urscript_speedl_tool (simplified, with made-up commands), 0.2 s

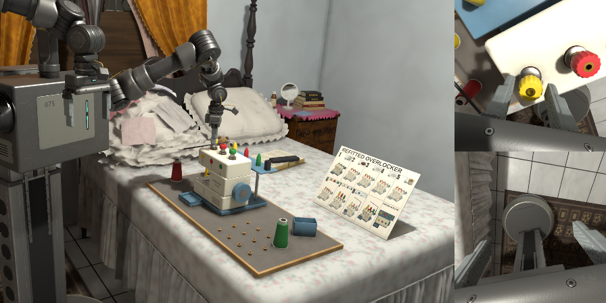R -356 306 1175, 0 100 0, -56 0 -83, 110. L -20 551 1880, 0 100 -1, -7 -1 -100, 41. Base. Camera 1529, 2 30 95, 100 -7 0

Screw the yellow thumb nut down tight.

right: speedl(in_tool([0.000, 0.000, 0.000, 0.00, 0.00, 0.00]), a=5)
right: rq_move(0)
left: speedl(in_tool([-0.002, 0.002, -0.004, 0.01, 0.00, -2.22]), a=5)
left: rq_move(159)
set_base([0.000, 0.000, 0.00])
